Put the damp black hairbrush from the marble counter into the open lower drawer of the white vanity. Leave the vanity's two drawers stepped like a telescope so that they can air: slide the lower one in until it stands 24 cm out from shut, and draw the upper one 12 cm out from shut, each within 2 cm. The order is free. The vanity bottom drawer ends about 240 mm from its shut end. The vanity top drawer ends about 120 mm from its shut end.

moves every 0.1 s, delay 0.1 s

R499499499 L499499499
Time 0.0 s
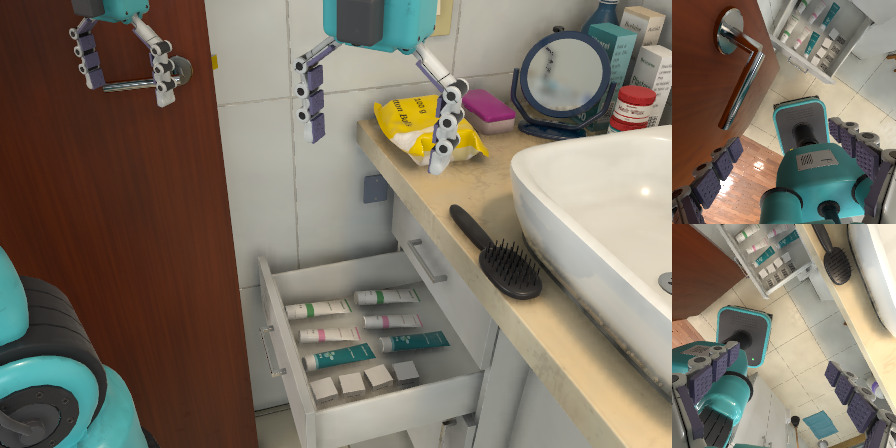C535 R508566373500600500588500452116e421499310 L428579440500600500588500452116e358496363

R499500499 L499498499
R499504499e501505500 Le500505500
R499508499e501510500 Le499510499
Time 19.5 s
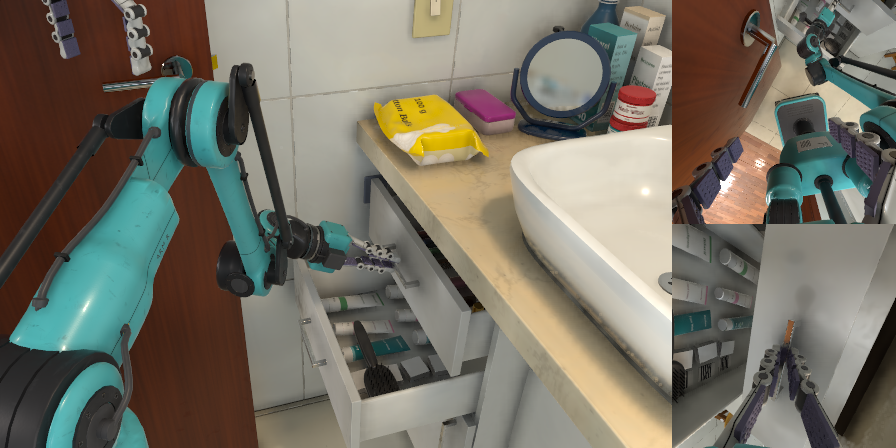C535 R523679474586544525542410512011e456573406 L423568438500600500588500452116e353510357

R464496488
R474496491
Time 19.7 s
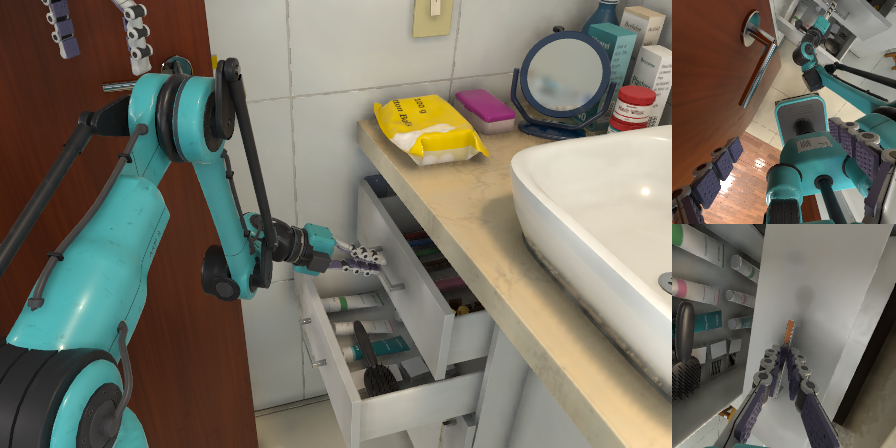C535 R516679472586544525542410512011e452572406 L423568438500600500588500452116e353510357

R484496494
hold
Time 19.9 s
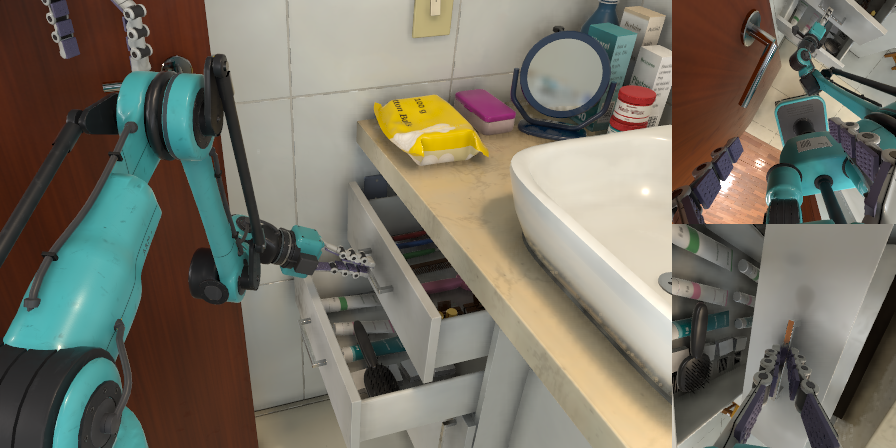C535 R511679470586544525542410512011e450572406 L423568438500600500588500452116e353510357

hold
hold
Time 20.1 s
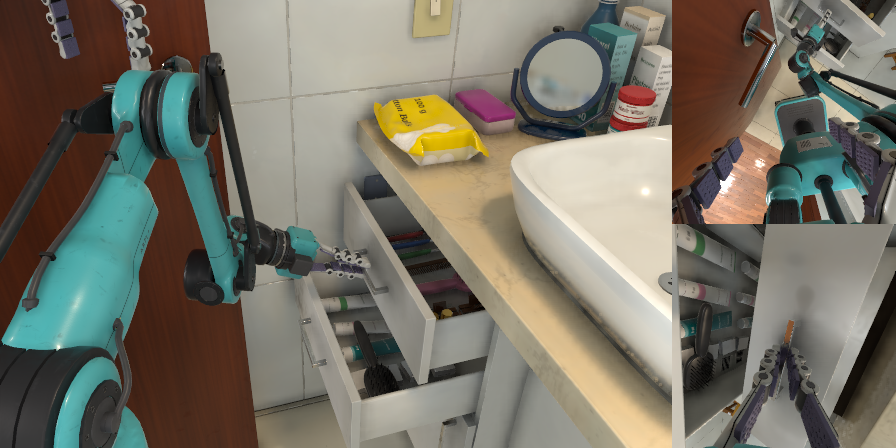C535 R509679470586544525542410512011e449571406 L423568438500600500588500452116e353510357

hold
R500498499
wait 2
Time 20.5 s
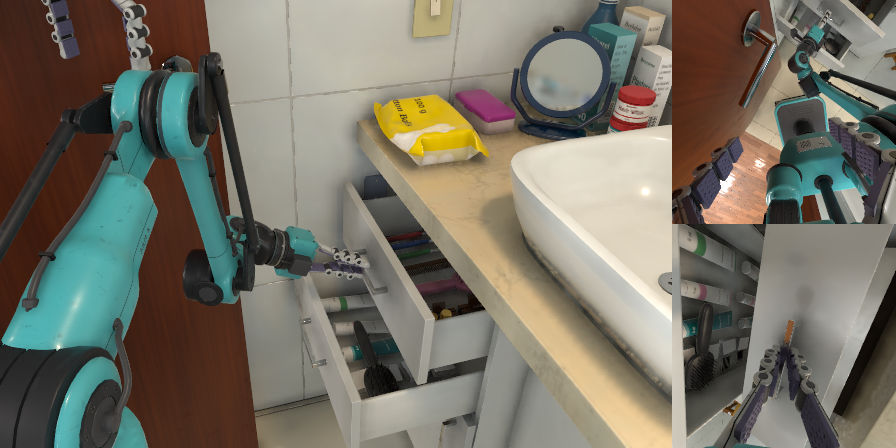C535 R509679470586544525542410512011e448571406 L423568438500600500588500452116e353510357

hold
R500498499500500500525
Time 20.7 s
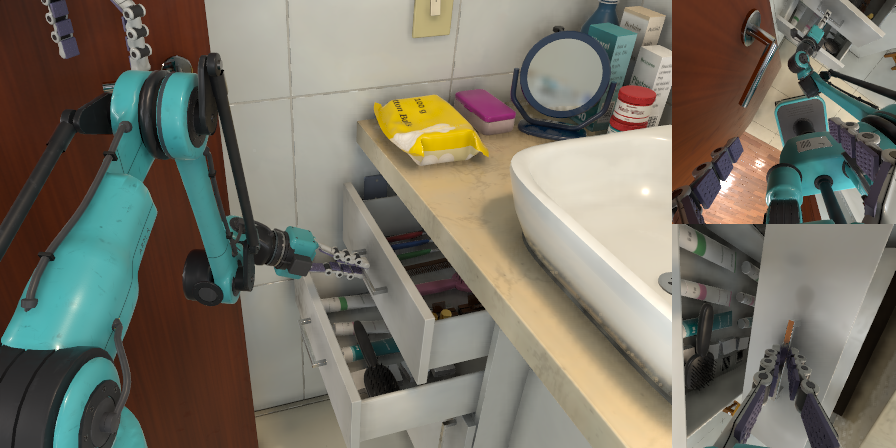C535 R509679470586544525542410512011e448572406 L423568438500600500588500452116e353510357

hold
hold
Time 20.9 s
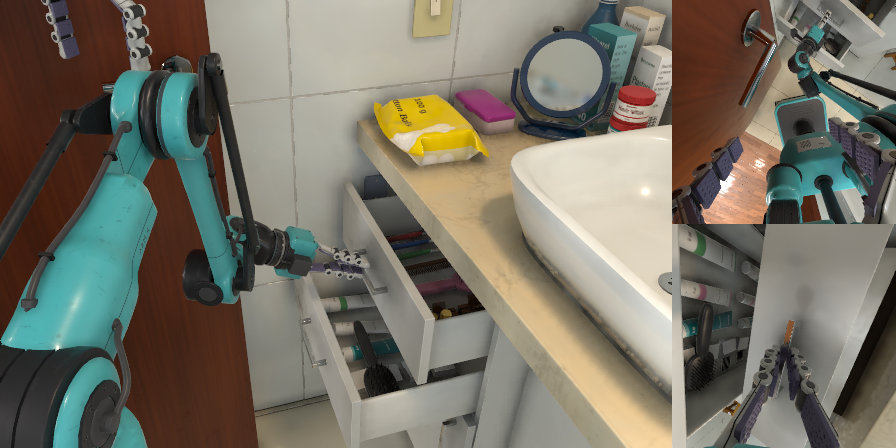C535 R509679470586544525542410512014e448572406 L423568438500600500588500452116e353510357

hold
R499498500
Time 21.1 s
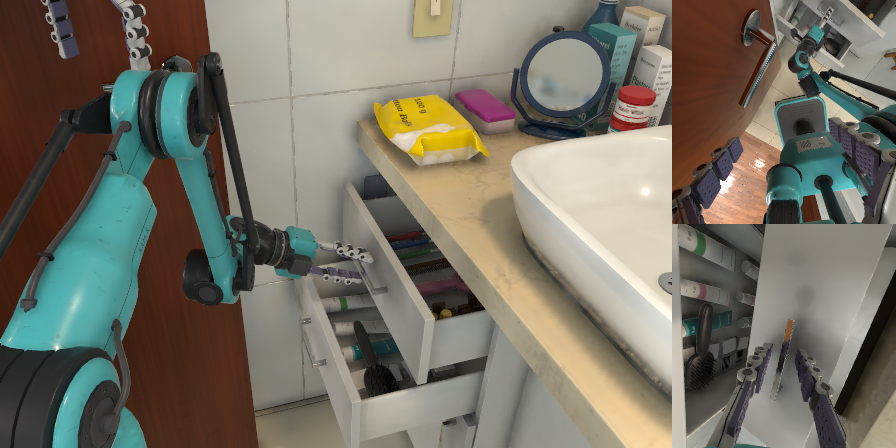C535 R509679470586544525542410512036e449571406 L423568438500600500588500452116e353510357

R492494498
R483489495500500500540
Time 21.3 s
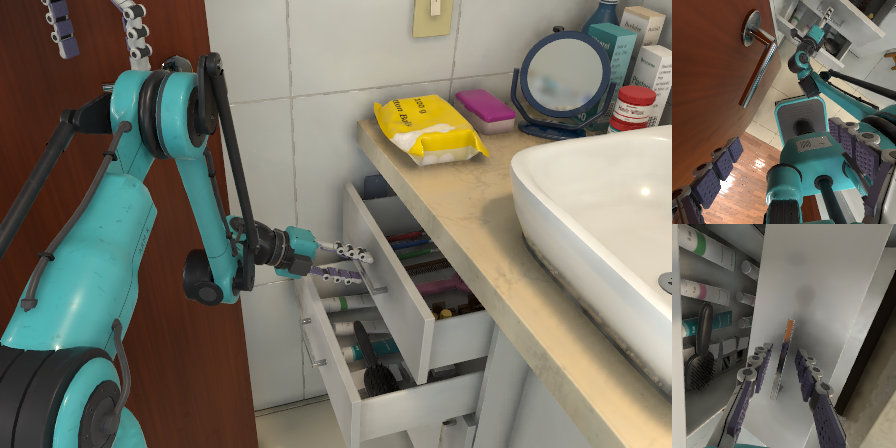C535 R509679470586544525542410512036e449571406 L423568438500600500588500452116e353510357

R471479490500500501540
R462469487499500504540
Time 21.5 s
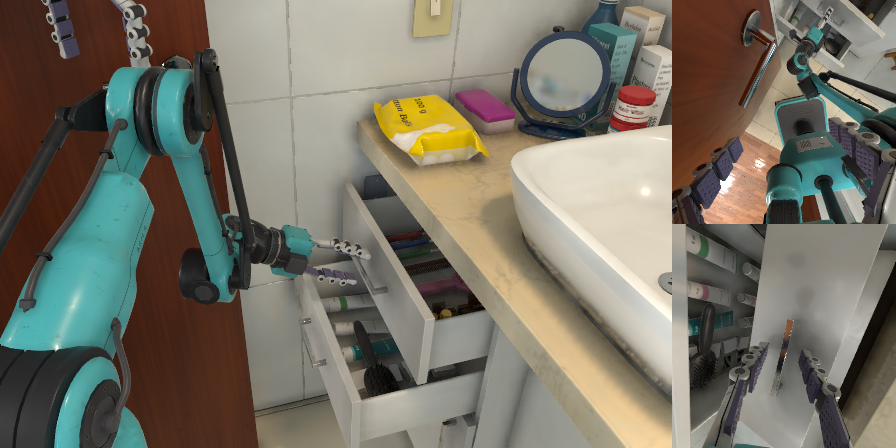C535 R507677469586544525542410513059e447570406 L423568438500600500588500452116e353510357

R457461486498500508540
R458457486496500512540
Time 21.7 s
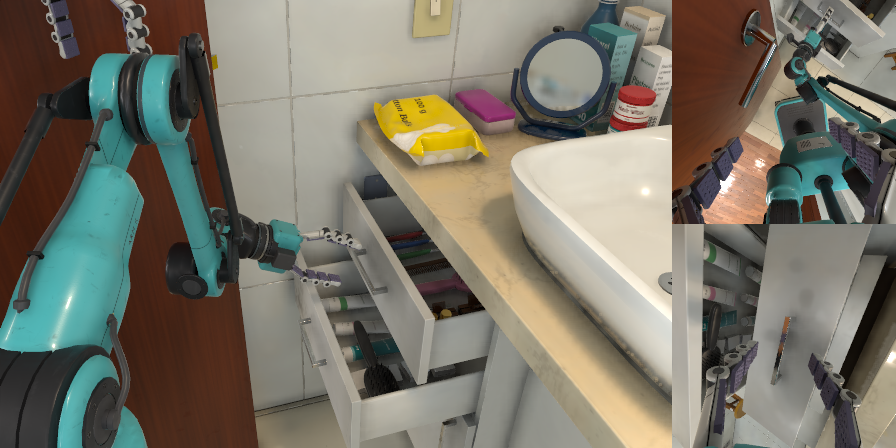C535 R501673467585546525544411513076e444566405 L423568438500600500588500452116e353510357

R464460488496500512500
R473467491497500510500
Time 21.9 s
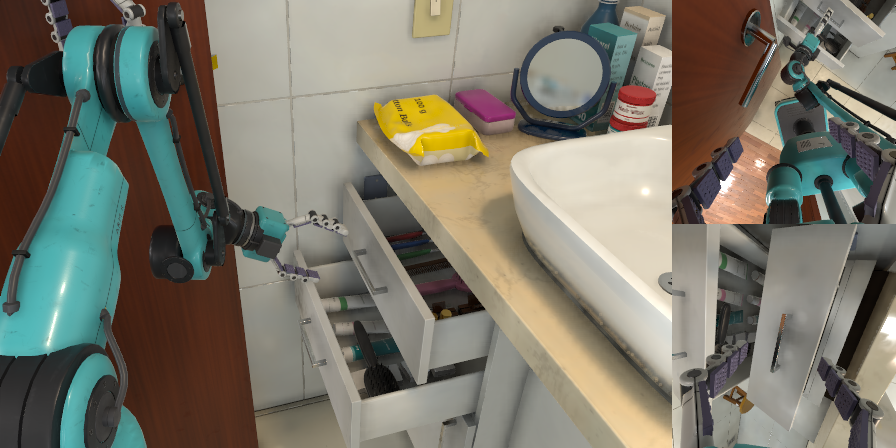C535 R494666465582552524550414515111e441557401 L423568438500600500588500452116e353510357

R483478494498500507500
hold
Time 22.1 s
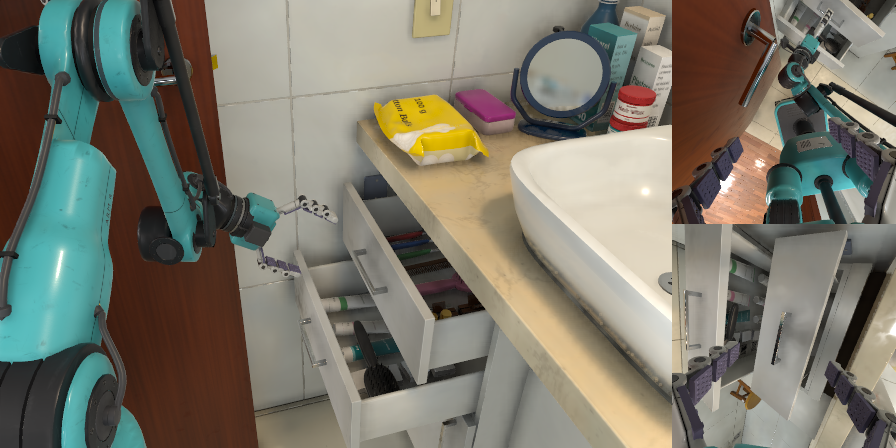C535 R490661464579557523554418516116e439549397 L423568438500600500588500452116e353510357

hold
hold
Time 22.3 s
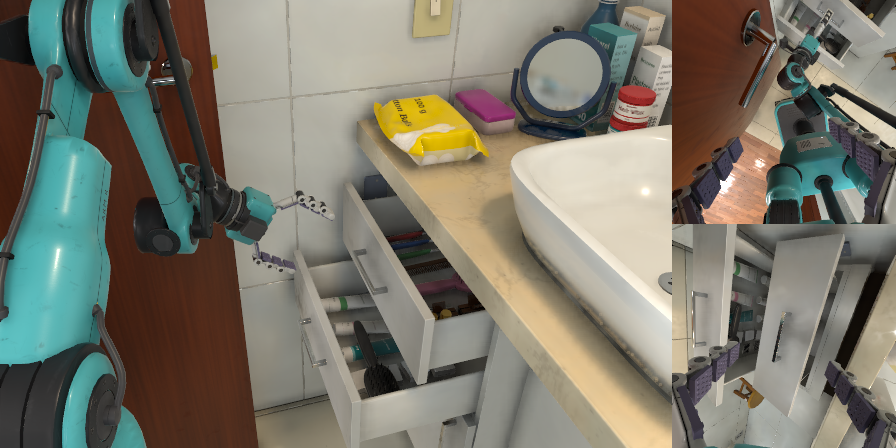C535 R488660464578559523556419517116e439546394 L423568438500600500588500452116e353510357

hold
hold
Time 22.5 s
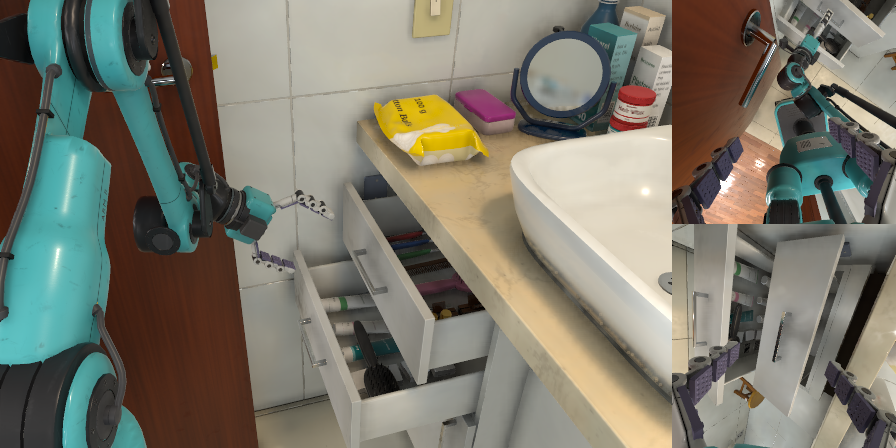C535 R488660464578559523556419517116e439546394 L423568438500600500588500452116e353510357

hold
hold
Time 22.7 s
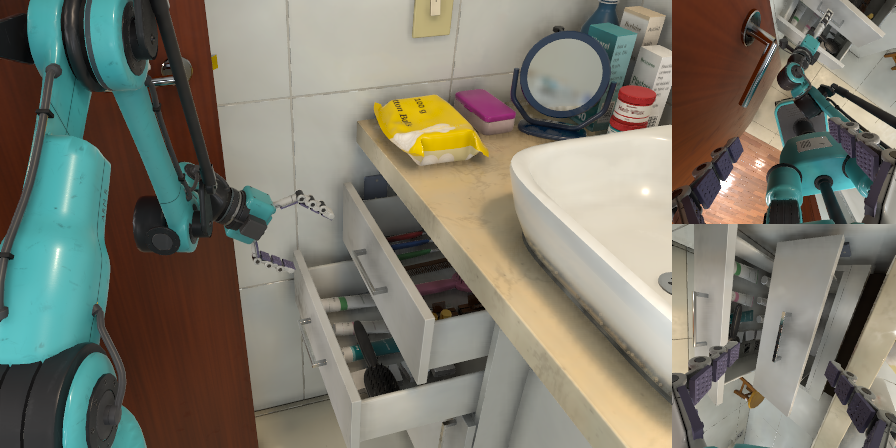C535 R488660464578559523556419517116e439546394 L423568438500600500588500452116e353510357

R501499499
hold
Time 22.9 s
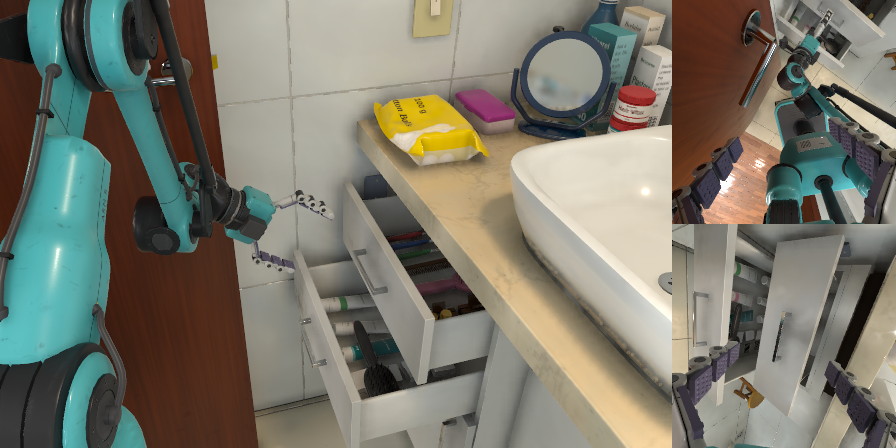C535 R488660464578559523556419517116e439546394 L423568438500600500588500452116e353510357

hold
hold
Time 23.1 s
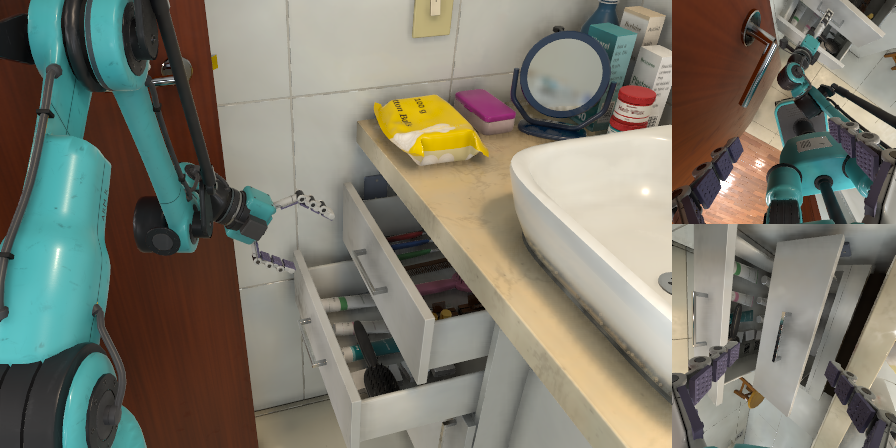C535 R488660464578559523556419517116e439546394 L423568438500600500588500452116e353510357

hold
R500498499
done
